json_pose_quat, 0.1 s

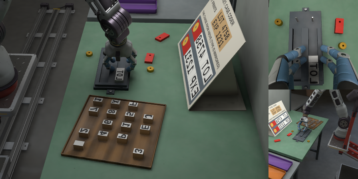R 738 112 46, 0 42 -91, 100 0 1, 39, tips 18 -28 146, 18 27 146, -18 28 147, -18 -28 146. Camera 857 -1201 927, -4 80 -60, 100 5 -1
{"arm": {"position": [0.738, 0.112, 0.046], "rotation": [0.150, -0.690, -0.692, -0.153], "gripper": 0.039, "thumb": [0.018, -0.028, 0.146], "index": [0.018, 0.027, 0.146], "middle": [-0.018, 0.028, 0.147], "ring": [-0.018, -0.028, 0.146]}}

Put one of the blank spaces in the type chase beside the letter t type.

{"arm": {"position": [0.738, 0.107, 0.065], "index": [0.018, 0.028, 0.146], "ring": [-0.018, -0.027, 0.146]}}
